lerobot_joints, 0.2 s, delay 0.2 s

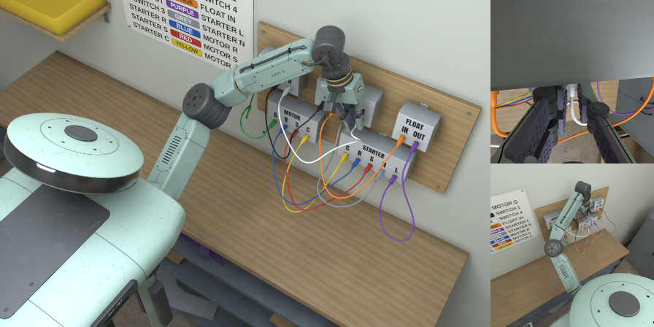R joints -9 117 60 67 -105 -104 -72, 706 -320 405, 15 -33 -93, 2 -94 34, 10. Torso joints 621. Base. Camera -238 -639 1410, 52 37 -77, 56 -83 -1
{"j1.pos": -9.4, "j2.pos": 116.6, "j3.pos": 60.5, "j4.pos": 67.1, "j5.pos": -105.2, "j6.pos": -104.1, "j7.pos": -72.1, "grip.pos": 9, "t1.pos": 620.7, "forward.pos": 0.0, "left.pos": 0.0, "turn_left.pos": 0.0}

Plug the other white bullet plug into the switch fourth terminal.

{"j1.pos": -10.2, "j2.pos": 116.3, "j3.pos": 59.9, "j4.pos": 69.0, "j5.pos": -105.0, "j6.pos": -103.5, "j7.pos": -73.1, "grip.pos": 21, "t1.pos": 620.6, "forward.pos": 0.2, "left.pos": -0.1, "turn_left.pos": 0.0}
